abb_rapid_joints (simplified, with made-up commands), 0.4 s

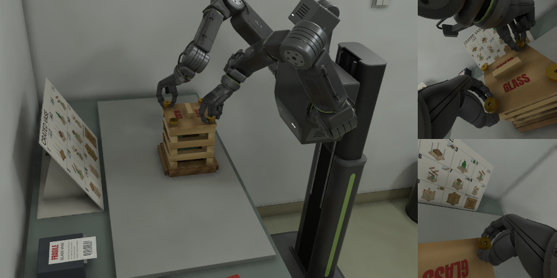R joints 139 15 -132 102 99 -75 115, 525 -102 1055, 0 1 -100, 73 -69 -1, 20, tips 12 23 104, 20 56 106, 5 55 105, -8 35 47, -18 35 43. L joints 149 12 -121 125 98 -65 116, 403 21 1057, 0 0 -100, -97 -26 0, 32, tips 13 -17 105, 20 -61 105, 5 -61 106, -8 -34 55, -18 -33 50. Torso joints 668. Base. Camera 769 1274 1788, -24 -82 -53, -97 25 5
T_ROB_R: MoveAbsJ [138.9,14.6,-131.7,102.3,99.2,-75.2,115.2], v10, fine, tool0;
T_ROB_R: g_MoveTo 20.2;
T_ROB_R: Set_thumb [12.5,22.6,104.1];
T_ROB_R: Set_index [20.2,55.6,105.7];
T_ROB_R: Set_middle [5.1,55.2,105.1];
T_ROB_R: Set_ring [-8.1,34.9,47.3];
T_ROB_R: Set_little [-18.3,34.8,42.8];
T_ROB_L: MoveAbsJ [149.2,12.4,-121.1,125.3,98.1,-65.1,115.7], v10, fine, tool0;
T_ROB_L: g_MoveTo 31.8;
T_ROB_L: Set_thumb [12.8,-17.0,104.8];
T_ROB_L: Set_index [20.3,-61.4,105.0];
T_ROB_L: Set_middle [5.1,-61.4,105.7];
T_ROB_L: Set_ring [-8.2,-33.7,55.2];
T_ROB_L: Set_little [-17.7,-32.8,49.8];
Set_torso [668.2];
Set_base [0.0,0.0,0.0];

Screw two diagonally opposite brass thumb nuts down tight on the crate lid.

T_ROB_R: MoveAbsJ [139.0,13.8,-131.9,101.8,99.7,-75.8,115.9], v10, fine, tool0;
T_ROB_R: g_MoveTo 5.2;
T_ROB_R: Set_thumb [15.3,32.9,101.6];
T_ROB_R: Set_index [19.3,47.7,103.3];
T_ROB_R: Set_middle [4.7,51.7,104.4];
T_ROB_R: Set_ring [-8.2,35.8,46.9];
T_ROB_R: Set_little [-18.0,34.8,42.7];
T_ROB_L: MoveAbsJ [149.2,12.3,-121.1,125.2,98.1,-65.1,115.7], v10, fine, tool0;
T_ROB_L: g_MoveTo 30.2;
T_ROB_L: Set_thumb [12.9,-19.1,104.3];
T_ROB_L: Set_index [20.3,-60.4,105.0];
T_ROB_L: Set_middle [5.1,-59.5,105.2];
T_ROB_L: Set_ring [-8.2,-34.0,55.0];
T_ROB_L: Set_little [-17.5,-32.7,49.8];
Set_base [0.2,0.1,0.0];
